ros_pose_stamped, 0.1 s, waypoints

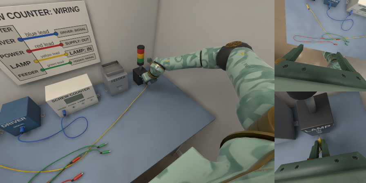R 605 -394 55, 49 0 -87, 0 -100 0, 10. L 396 325 384, 0 0 -100, 0 -100 0, 110. Base. Head -31 46. Camera 141 -42 559, 59 -36 -72, -52 -85 0
right_pose: {position: {x: 0.6048, y: -0.3941, z: 0.0548}, orientation: {x: -0.967, y: -0.001, z: -0.255, w: 0.002}}
right_gripper: {position: 0.0097}
left_pose: {position: {x: 0.3955, y: 0.3250, z: 0.3839}, orientation: {x: 1.000, y: 0.001, z: 0.000, w: 0.000}}
left_gripper: {position: 0.1100}
base: {forward: 0.0000, left: 0.0000, turn_left: 0.000}
head: {pan: -0.549, tilt: 0.802}

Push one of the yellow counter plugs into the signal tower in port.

right_pose: {position: {x: 0.6167, y: -0.3987, z: 0.0550}, orientation: {x: -0.967, y: -0.005, z: -0.256, w: 0.001}}
right_gripper: {position: 0.0000}
left_pose: {position: {x: 0.3957, y: 0.3249, z: 0.3837}, orientation: {x: 1.000, y: 0.001, z: 0.000, w: 0.000}}
base: {forward: 0.0000, left: -0.0002, turn_left: 0.000}
head: {pan: -0.544, tilt: 0.803}
